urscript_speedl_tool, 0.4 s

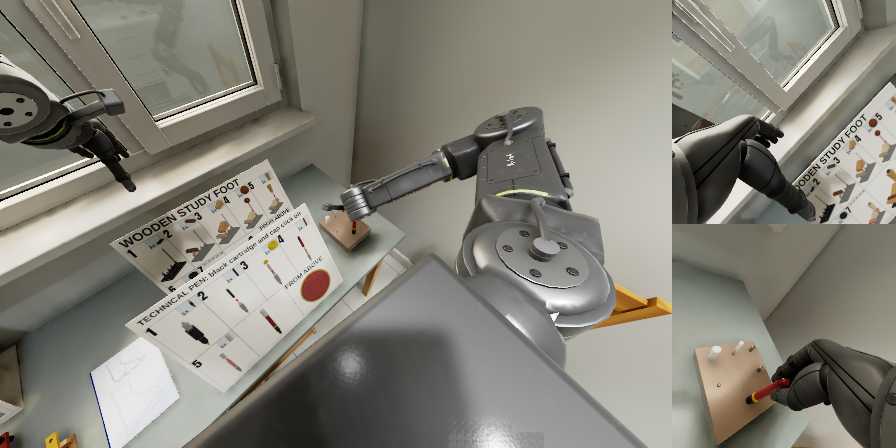R 61 568 423, -1 100 -1, 26 1 97, 4, tips 12 30 105, 20 47 107, 4 46 104, -9 36 47, -18 35 43. L -362 262 296, 0 100 0, 59 0 -81, 81, tips 13 10 103, 18 -89 104, 3 -90 105, -11 -90 102, -24 -88 86. Base. Head -36 55. Camera 705, 0 82 57, 100 0 0

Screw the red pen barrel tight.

speedl(in_tool([-0.002, 0.005, -0.002, -0.04, 0.00, 1.30]), a=5) # right
rq_move(255) # right
set_thumb([0.000, 0.000, 0.000]) # right
set_index([0.000, 0.000, 0.000]) # right
set_middle([-0.002, 0.003, 0.001]) # right
set_ring([0.000, 0.000, 0.000]) # right
set_little([0.000, 0.000, 0.000]) # right
speedl(in_tool([-0.002, -0.002, 0.001, 0.00, 0.00, 0.00]), a=5) # left
rq_move(0) # left
set_thumb([0.000, 0.000, 0.000]) # left
set_index([0.000, 0.000, 0.000]) # left
set_middle([0.000, 0.000, 0.000]) # left
set_ring([0.000, 0.000, 0.000]) # left
set_little([0.000, 0.000, 0.000]) # left
set_base([0.000, 0.000, 0.000])
set_head([0.00, 0.00])
